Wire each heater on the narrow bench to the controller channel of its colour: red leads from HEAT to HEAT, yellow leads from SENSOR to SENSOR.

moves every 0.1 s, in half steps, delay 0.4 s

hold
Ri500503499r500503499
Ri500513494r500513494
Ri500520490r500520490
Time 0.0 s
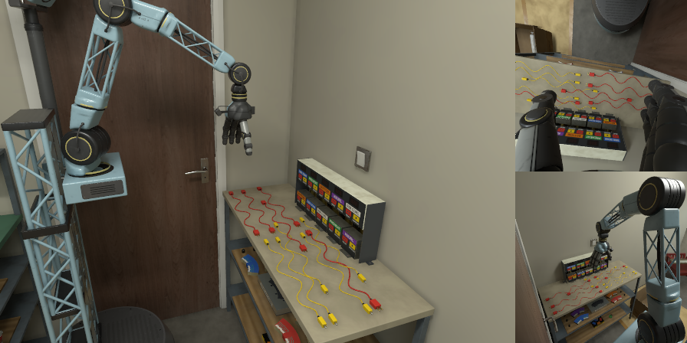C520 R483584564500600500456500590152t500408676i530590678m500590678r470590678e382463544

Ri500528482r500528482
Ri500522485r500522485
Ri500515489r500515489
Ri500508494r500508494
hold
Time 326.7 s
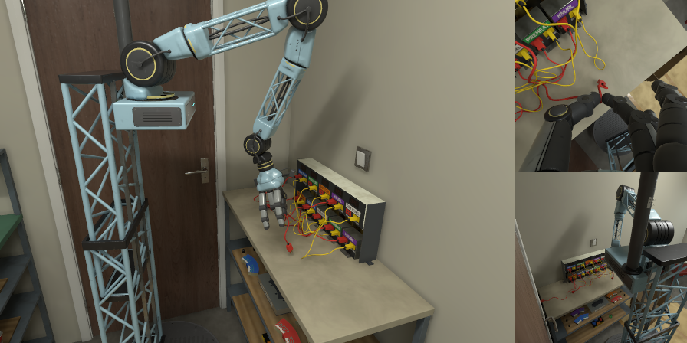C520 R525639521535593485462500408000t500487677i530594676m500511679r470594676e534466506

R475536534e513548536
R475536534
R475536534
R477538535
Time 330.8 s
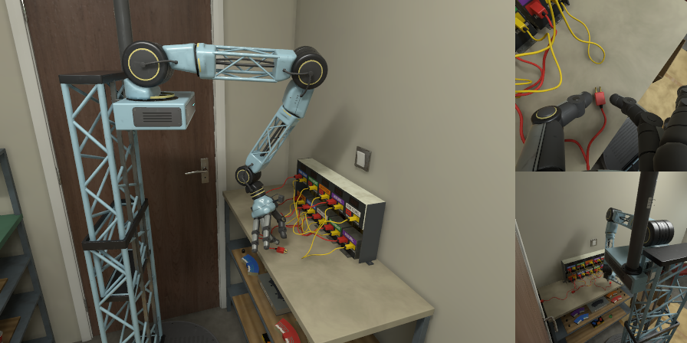C520 R524668525546583469444500417030t500472676i530624657m500526678r470625657e541508522

R494528499505490507500
R496534498506486510500
R499532497508486511500
R501526498506490510500
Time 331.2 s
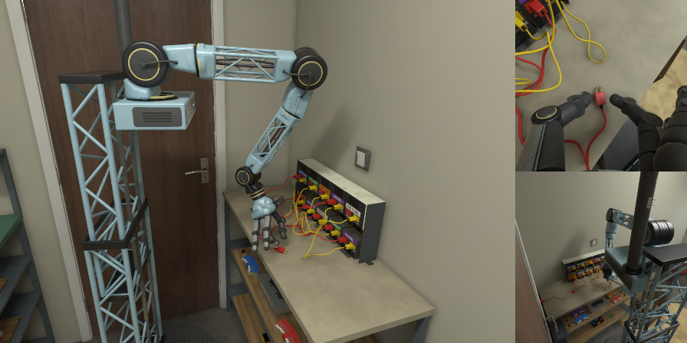C520 R524670525545584470445500417030t500472676i530624657m500526678r470625657e541509522

R500520500503494506500
R500514500
R500508500
hold
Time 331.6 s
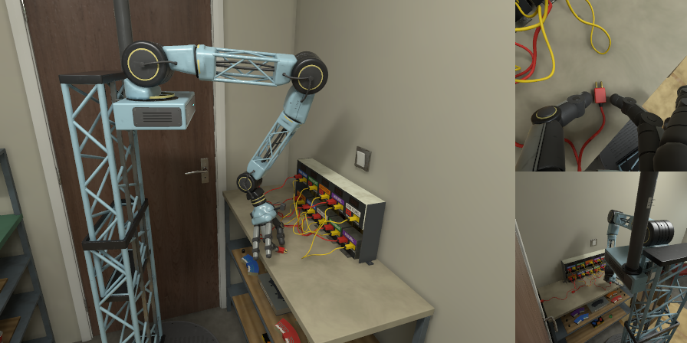C520 R524677525541588478453500412030t500472676i530624657m500526678r470625657e541512518

hold
Rt500504500m500497500
Rt500505500m500495500
Rt500505500
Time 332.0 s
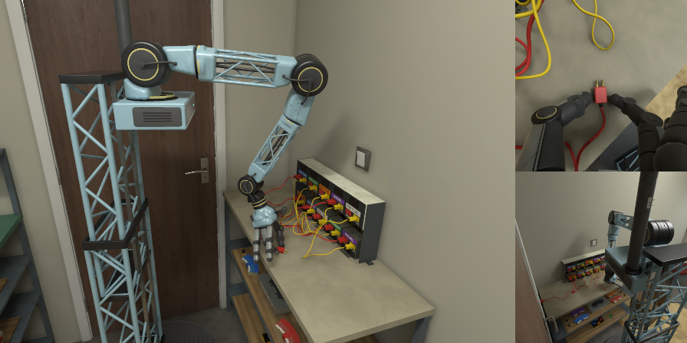C520 R524679525540589479454500411030t500472676i530624657m500526678r470625657e541513517

Rt500505500m500495500
R500502500t500501500m500499500
Rt500507497i500497503m500489496r500497502
Rt500514494i500493506m500479491r500494506
Rt500521491m500469485r500493506
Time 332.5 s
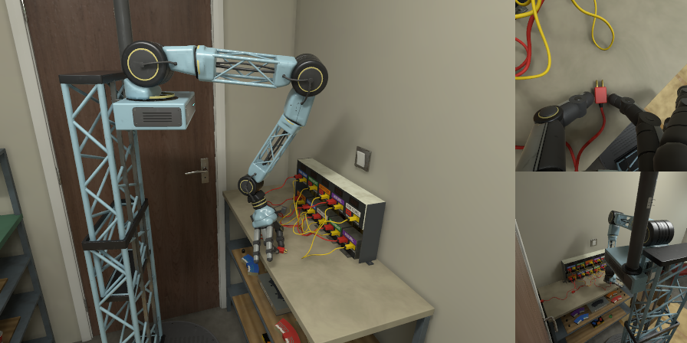C520 R524679525540589479454500411023t500476676i530624657m500522678r470625657e541513517

Rt500518493i500492506m500473488r500492506
Rt500512496i500492506m500482493r500492506
Rt500510496i500492506m500484494r500492506
Ri500492505r500492505
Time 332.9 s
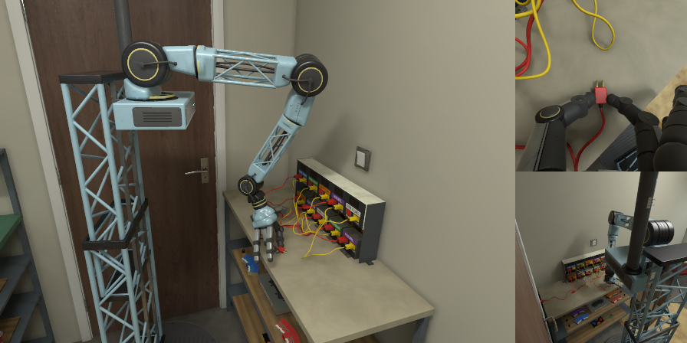C520 R524679525540589479454500411016t500479675i530619661m500518677r470620661e541513517

R500502500i500492505r500492505
Ri500492505r500492505
Rt500512496i500492505m500482493r500492505
Rt500515495i500492504m500478491r500492504
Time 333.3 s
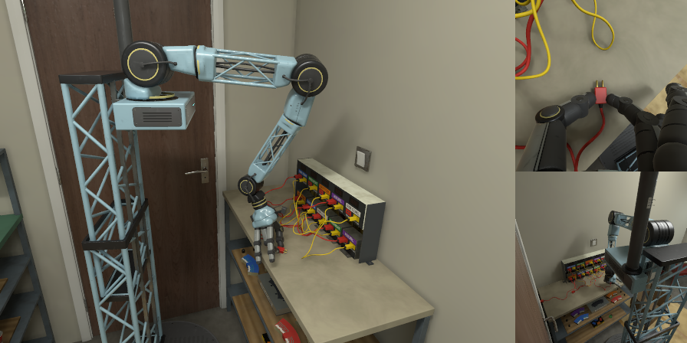C520 R524679525540589479454500411016t500479675i530610668m500519677r470611668e541513517

Rt500517493m500474488
Ri500515491r500515491
Ri500515491r500515491
Ri500515491r500515491
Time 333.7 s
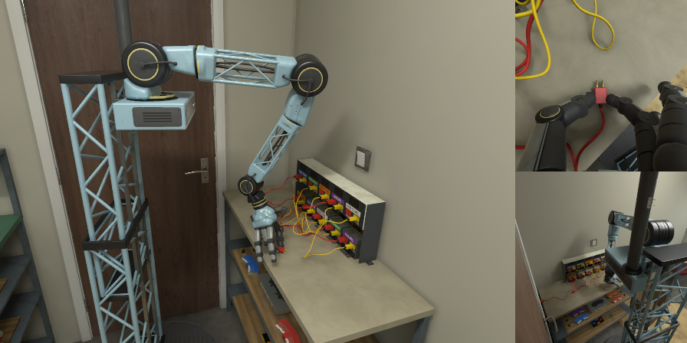C520 R524679525541589479454500411016t500479675i530601674m500518677r470601674e541513517

Ri500511491r500511491
Ri500511491r500511491
Ri500505495r500505495
Ri500506495r500506495
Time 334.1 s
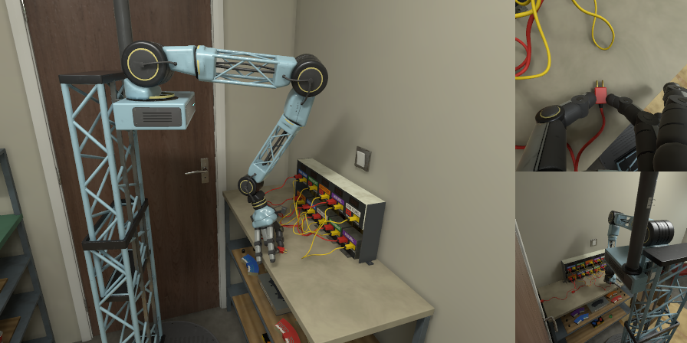C520 R524679525541589479454500411016t500479675i530612667m500518677r470612667e541513517

hold
hold
hold
R495496497
R488490496
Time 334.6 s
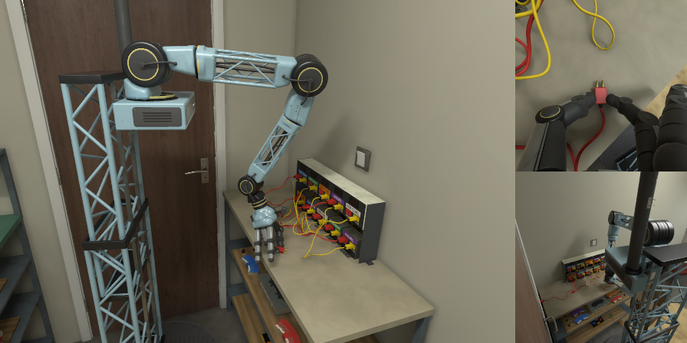C520 R524679525541589479454500411016t500479675i530620662m500518677r470619662e541513517

R480484491
R470482489
R464484488e500500496
R461484488e500502500
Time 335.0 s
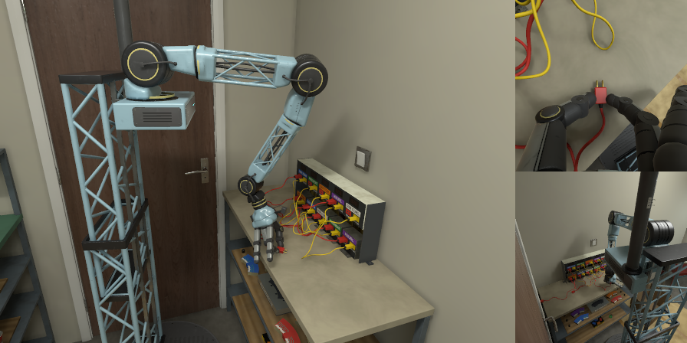C520 R523678525540589479454500411016t500479675i530623658m500518677r470623658e541513517

R463482489
R464476488
R469452486
R475428487
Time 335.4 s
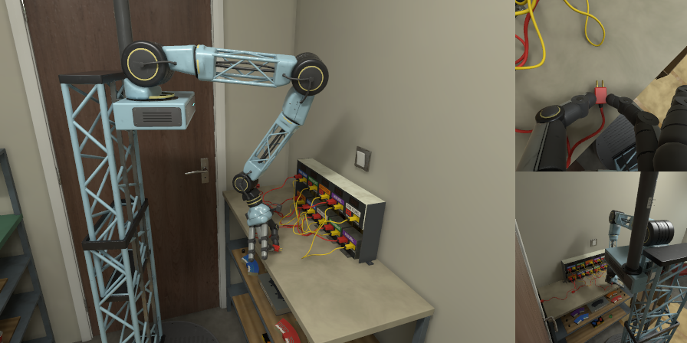C520 R516675522540589479454500411016t500479675i530624658m500518677r470623658e541512516

R486412488
R499406486500498500500e495404488
R522406484500494500500e489384490
R546410486500488500500
